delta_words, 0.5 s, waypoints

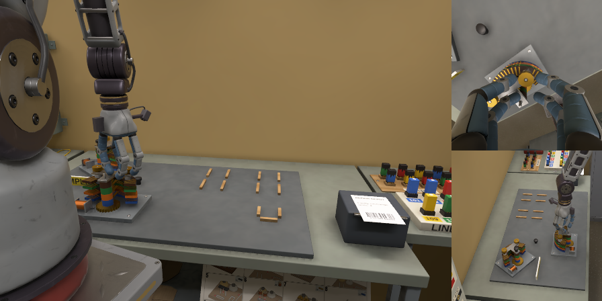R -250 274 694, 0 100 0, 76 0 -65, 31, tips 18 -24 147, 18 23 146, -18 19 145, -18 -19 145. Base. Camera 388, 0 31 95, 100 -1 0

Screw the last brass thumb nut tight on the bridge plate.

R right 18 near 3 ccw 62 open 1t500501500i500501501m500503501r500496501 B500500500
